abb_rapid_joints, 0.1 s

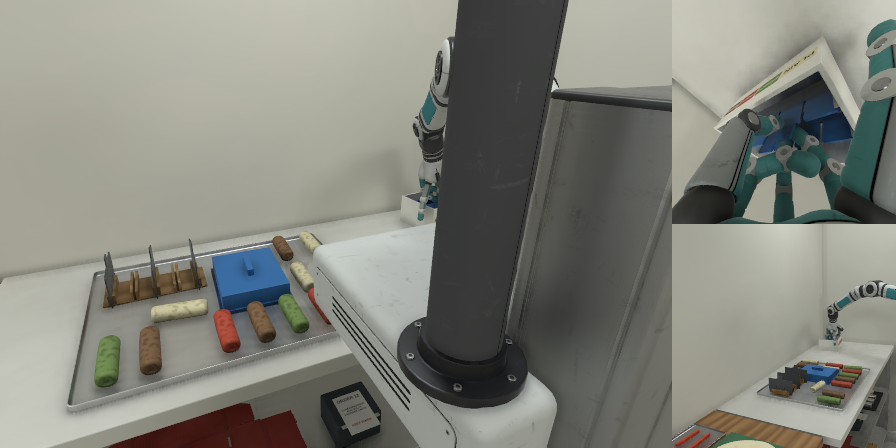R joints 28 72 47 -21 47 -22, 725 -428 954, 11 -35 -93, 99 11 7, 14, tips 0 -14 145, 111 -36 130, 9 12 147, -9 13 147, 20 6 93. Torso joints 809. Base. Camera -233 362 1375, 84 -38 -39, -41 -91 0
MoveAbsJ [28.1,71.7,47.0,-20.7,47.4,-21.5], vmax, fine, tool0;
g_MoveTo 13.6;
Set_thumb [0.0,-13.7,145.3];
Set_index [111.1,-36.3,129.6];
Set_middle [9.0,12.0,146.8];
Set_ring [-9.3,12.7,146.7];
Set_little [19.6,6.5,92.9];
Set_torso [809.3];
Set_base [0.0,0.0,0.0];

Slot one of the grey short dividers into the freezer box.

MoveAbsJ [28.1,71.6,47.1,-20.7,47.4,-21.6], vmax, fine, tool0;
g_MoveTo 20.7;
Set_thumb [0.0,-18.7,146.3];
Set_index [111.2,-36.6,129.4];
Set_middle [10.9,15.5,146.5];
Set_ring [-11.2,15.1,146.5];
Set_little [19.5,6.5,92.9];
Set_base [0.0,-0.2,0.0];
